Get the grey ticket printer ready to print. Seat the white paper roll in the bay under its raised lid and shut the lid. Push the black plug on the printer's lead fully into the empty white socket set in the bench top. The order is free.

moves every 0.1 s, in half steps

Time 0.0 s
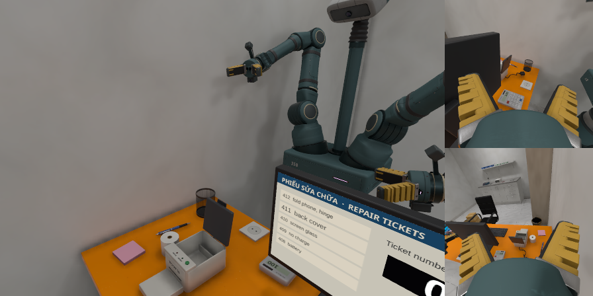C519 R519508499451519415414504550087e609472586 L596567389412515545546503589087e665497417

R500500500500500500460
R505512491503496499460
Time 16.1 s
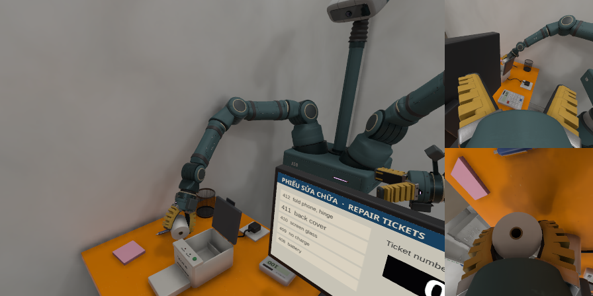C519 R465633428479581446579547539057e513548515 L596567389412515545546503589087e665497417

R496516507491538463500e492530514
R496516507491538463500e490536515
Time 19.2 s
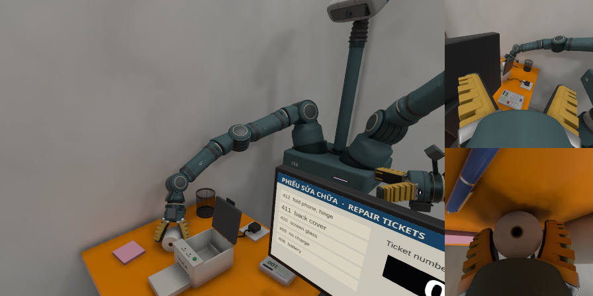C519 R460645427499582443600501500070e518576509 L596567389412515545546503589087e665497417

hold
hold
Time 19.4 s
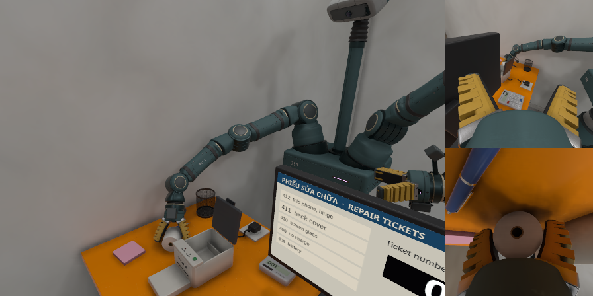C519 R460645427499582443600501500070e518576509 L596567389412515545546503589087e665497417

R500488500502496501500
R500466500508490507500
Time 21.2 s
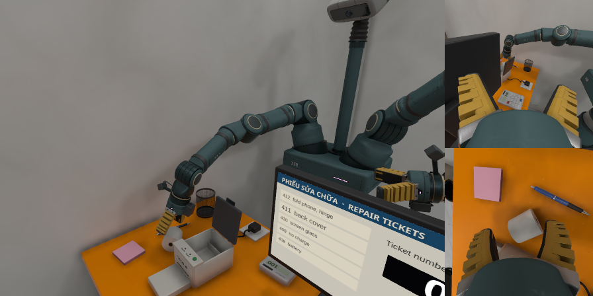C519 R459629427465593495533517593070e526561494 L596567389412515545546503589087e665497417

R500496500525464525500
R498496499524466522500
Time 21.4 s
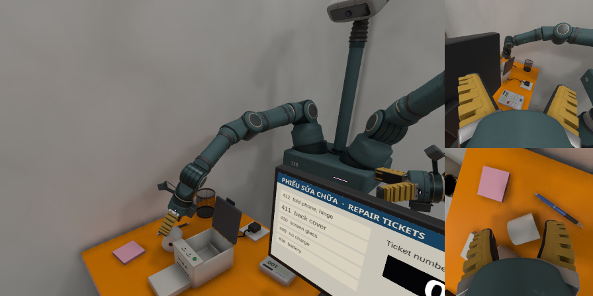C519 R459629427456590498518510598070e527558493 L596567389412515545546503589087e665497417

R498496499519472520500
R498496499513478514500
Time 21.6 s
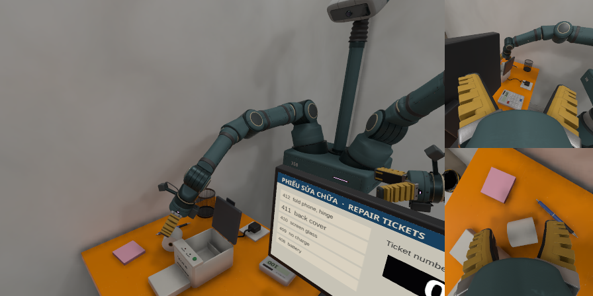C519 R459628427450587500506503600070e527556493 L596567389412515545546503589087e665497417

R500498500507486508500
hold
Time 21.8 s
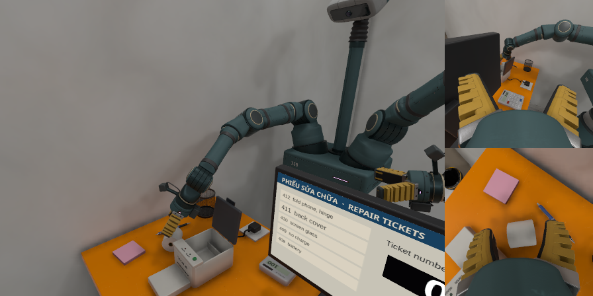C519 R459628427447585500500500600070e527555493 L596567389412515545546503589087e665497417

R501500498502500501500
hold
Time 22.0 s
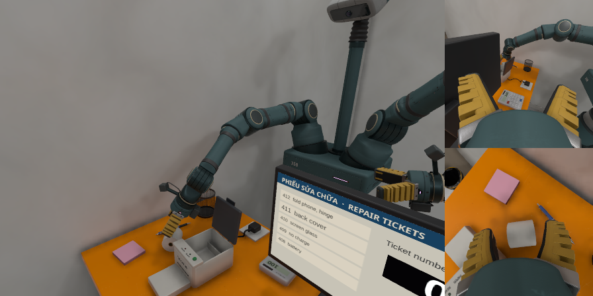C519 R459628427447585500500500600070e527555493 L596567389412515545546503589087e665497417

hold
R499518502
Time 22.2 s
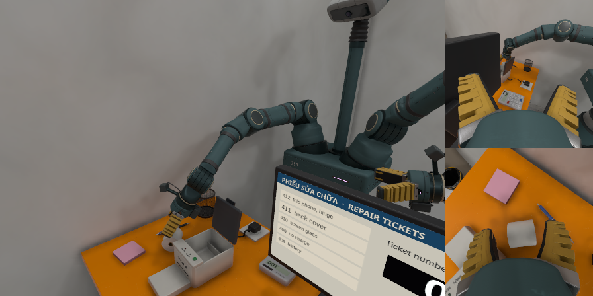C519 R459628427447585500500500600070e527555493 L596567389412515545546503589087e665497417

R499536502
R499542502
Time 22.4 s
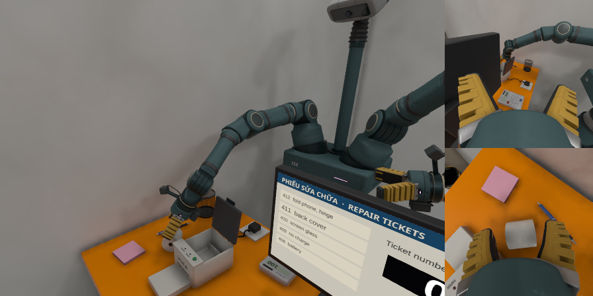C519 R459632427447585500500500600070e528558492 L596567389412515545546503589087e665497417

R499534502
R499518502
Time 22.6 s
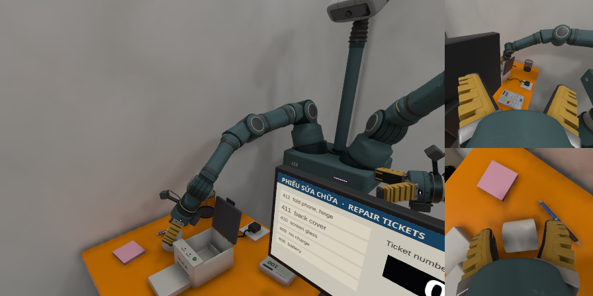C519 R459636427447585500500500600070e528561492 L596567389412515545546503589087e665497417

R500506500
hold
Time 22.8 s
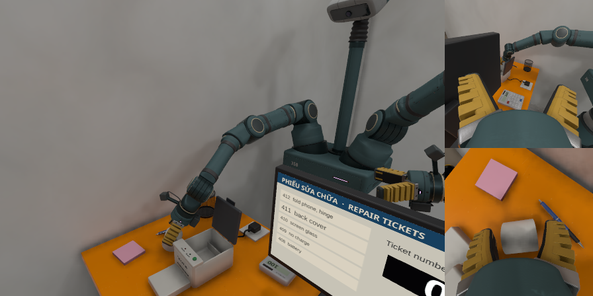C519 R458636427447585500500500600070e528562492 L596567389412515545546503589087e665497417

hold
R500500500500500500460
R500500500500500500460
R500500500500500500460
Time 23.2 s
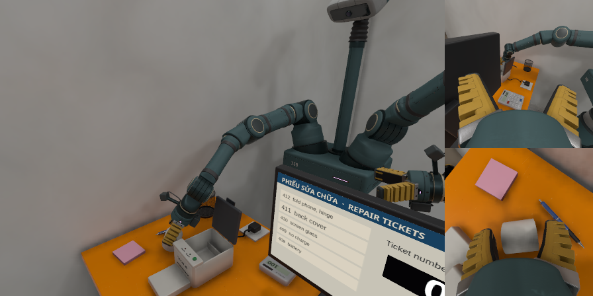C519 R459636427447585500500500600070e528562491 L596567389412515545546503589087e665497417

hold
R500500500500500500460
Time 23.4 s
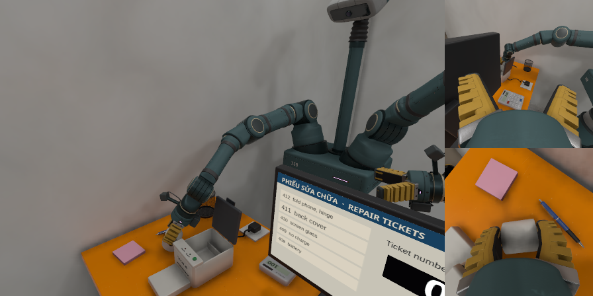C519 R459637427447585500500500600054e528562491 L596567389412515545546503589087e665497417

R500500500500500500490
R500498500500500500490
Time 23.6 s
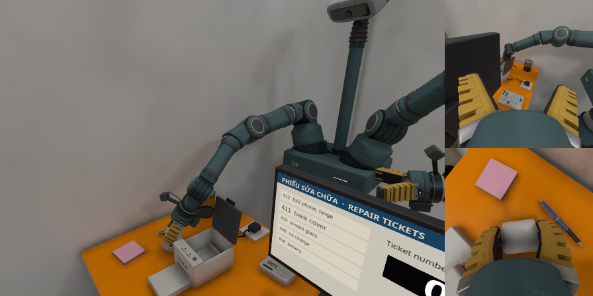C519 R459637427447585500500500600054e528562491 L596567389412515545546503589087e665497417

R500498500500500500490
hold
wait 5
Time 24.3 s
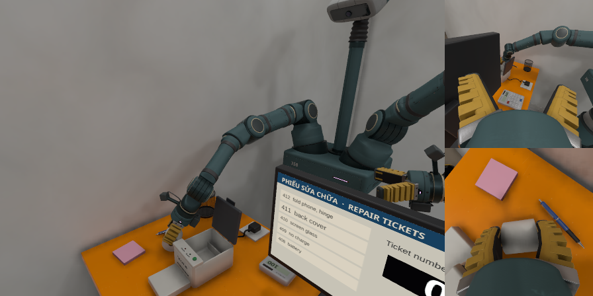C519 R459637427447585500500500600054e528562491 L596567389412515545546503589087e665497417

R503478499500498500500
R508452498499494497500
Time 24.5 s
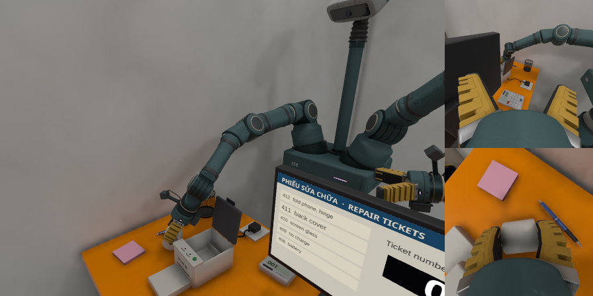C519 R459633427447585500499500600054e528560492 L596567389412515545546503589087e665497417

R520430493502484492500
R536420488506474485500
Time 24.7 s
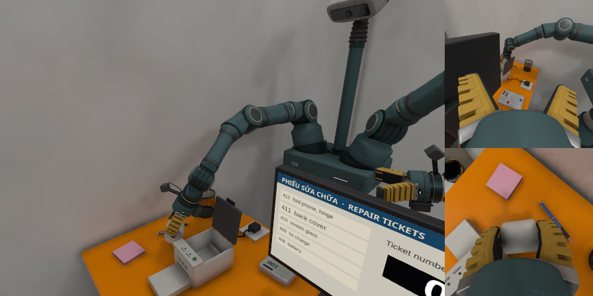C519 R462625426450587497491499600054e526553494 L596567389412515545546503589087e665497417

R547416480508464482500
R557428474507458479500
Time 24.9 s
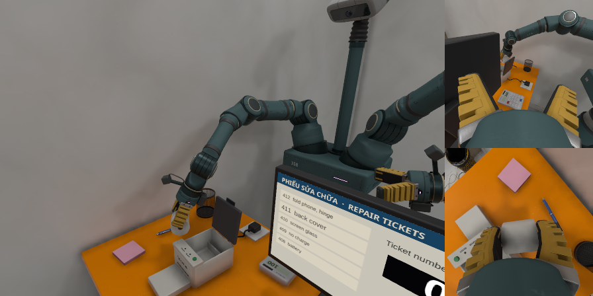C519 R467616424457590492477497597054e525544497 L596567389412515545546503589087e665497417

R566454459508456477500
R573480446510456478500
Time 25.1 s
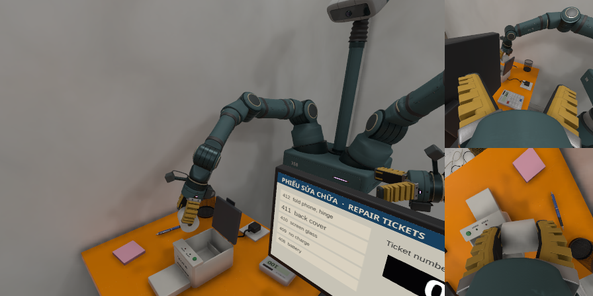C519 R475612419467594489461497592054e525541498 L596567389412515545546503589087e665497417

R574502440509458480500
R567510443506462481500
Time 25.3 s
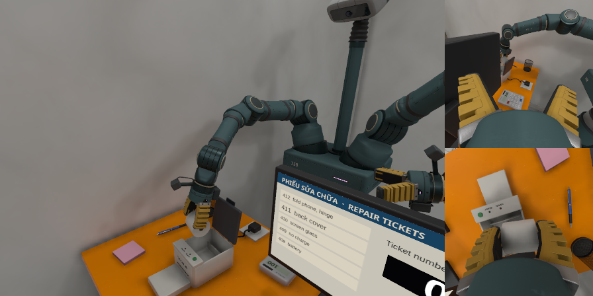C519 R483613412476596487446497584054e527544494 L596567389412515545546503589087e665497417

R551512457504472484500
R534508471503480490500
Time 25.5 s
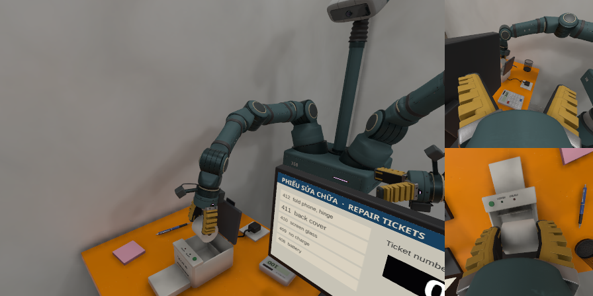C519 R488614408482597487439499579054e530548490 L596567389412515545546503589087e665497417

R519504483
R506500494501496498500
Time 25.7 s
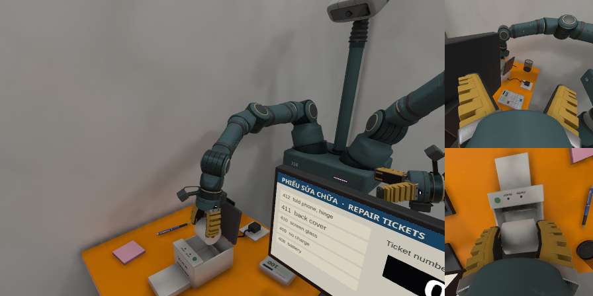C519 R489614406483598487436499577054e531549488 L596567389412515545546503589087e665497417

hold
hold
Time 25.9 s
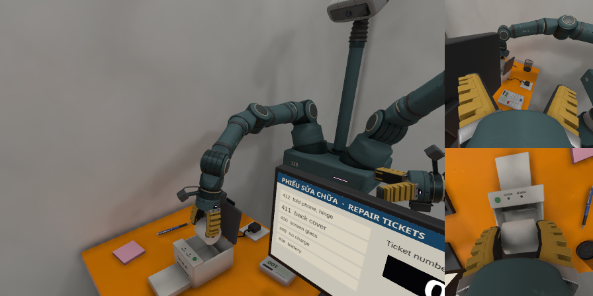C519 R489614406484598487436500577054e532550488 L596567389412515545546503589087e665497417

R498524499499502502500
R496548498
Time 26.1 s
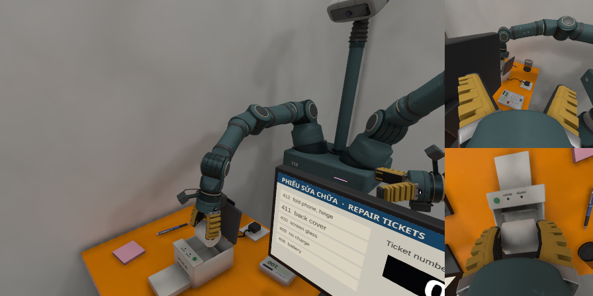C519 R489618406483598487436499577054e532551488 L596567389412515545546503589087e665497417

R496562498499502502500
R498566499
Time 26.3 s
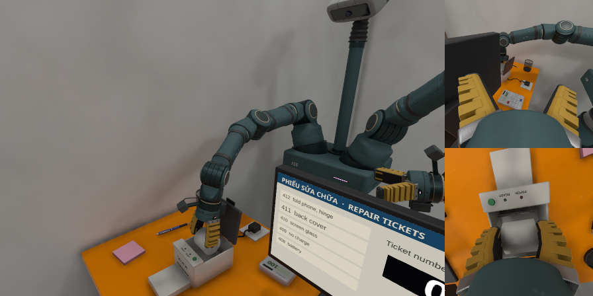C519 R488625406483598487437499577054e533556487 L596567389412515545546503589087e665497417

R500560500
R500548500
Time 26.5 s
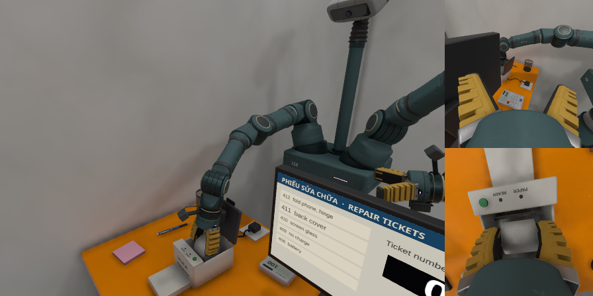C519 R488631406482598486437499577054e534561486 L596567389412515545546503589087e665497417

R500538500
R500526500
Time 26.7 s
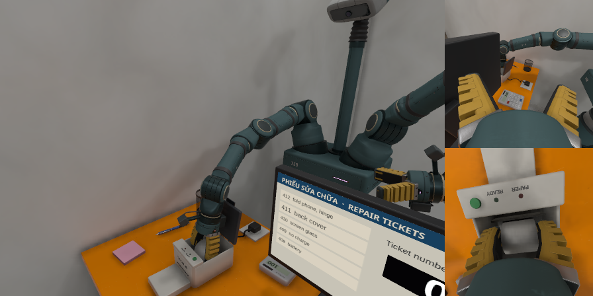C519 R488635406482598486437499578054e535564485 L596567389412515545546503589087e665497417

R500514500
hold
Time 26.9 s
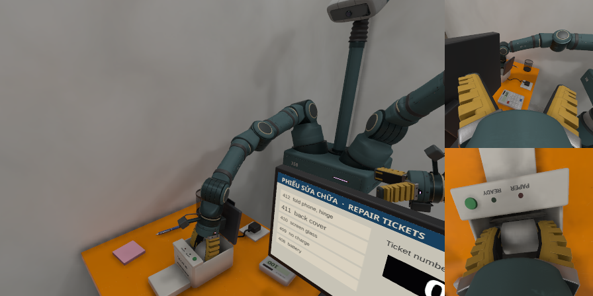C519 R488636406482597486437499578054e536566484 L596567389412515545546503589087e665497417

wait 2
R500500500500500500510
R500500500500500500504
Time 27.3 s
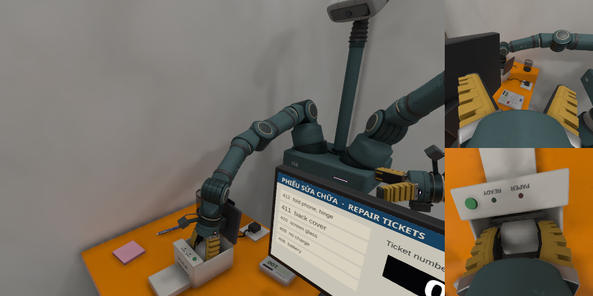C519 R488636406482597486437499577054e536566484 L596567389412515545546503589087e665497417

hold
hold
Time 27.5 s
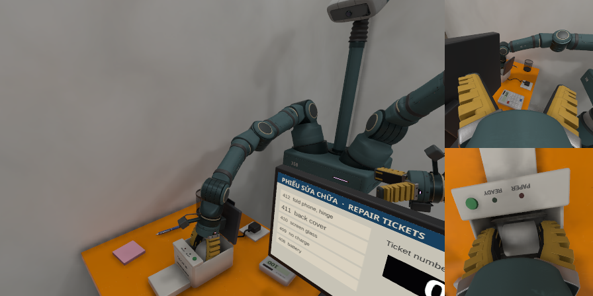C519 R488636406482597486437499577060e536566484 L596567389412515545546503589087e665497417

hold
hold
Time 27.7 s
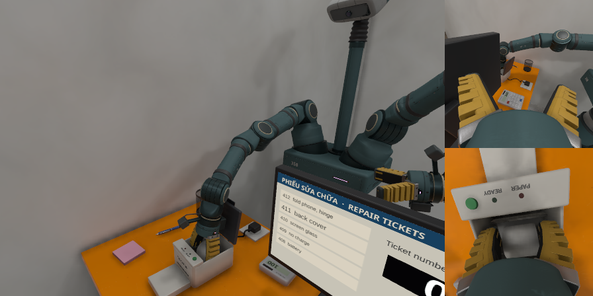C519 R488636406482597486437499577059e536566484 L596567389412515545546503589087e665497417

hold
hold
R500484500
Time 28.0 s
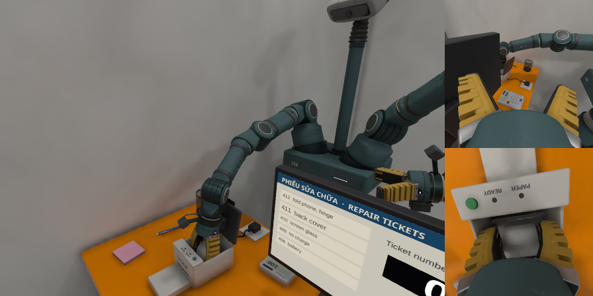C519 R488636406482597486437499577059e536566484 L596567389412515545546503589087e665497417

R500468500
R500452500
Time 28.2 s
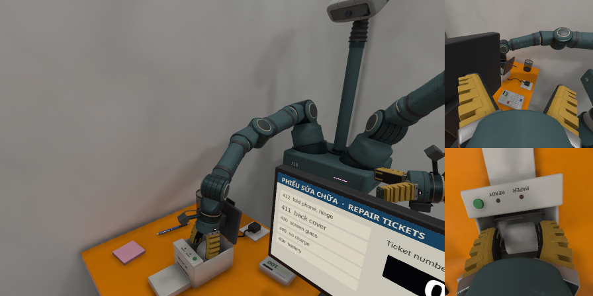C519 R488632406482597486437499578059e535563485 L596567389412515545546503589087e665497417

R502450501
R500456500
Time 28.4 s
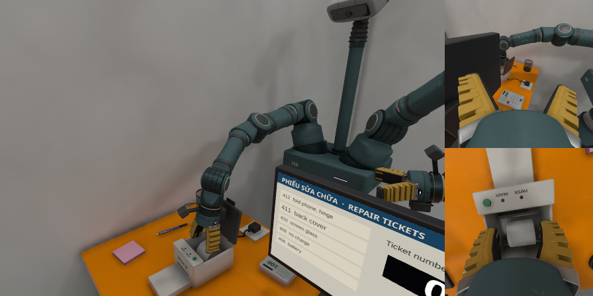C519 R489626406482597486437499577060e533559486 L596567389412515545546503589087e665497417

R500472500
R500486500
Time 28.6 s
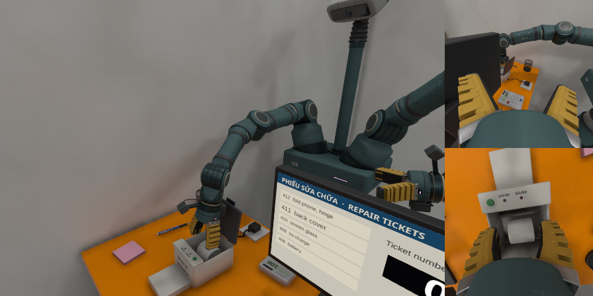C519 R488624406482597486437499577060e533557487 L596567389412515545546503589087e665497417

hold
hold
hold
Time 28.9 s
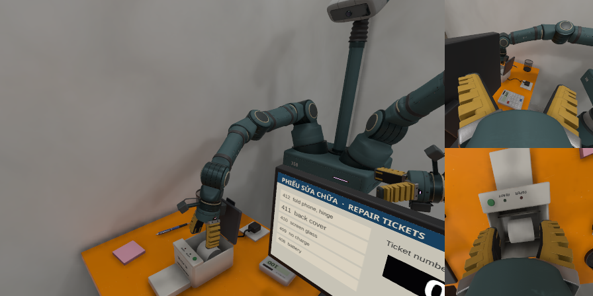C519 R488624406482597486437499577060e533556487 L596567389412515545546503589087e665497417

R505476503497500501460
R512450507496500503460
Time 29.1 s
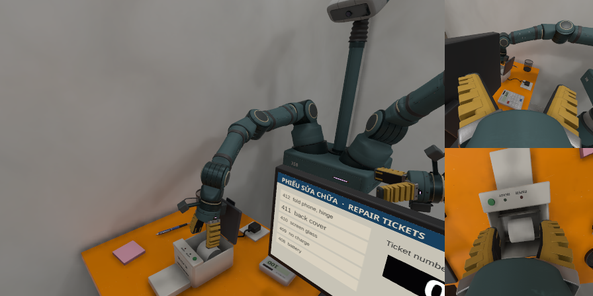C519 R489622406482597486437500578060e531554488 L596568389412515545546503589087e665497417

R523432517494500506460
R536430526493500508500
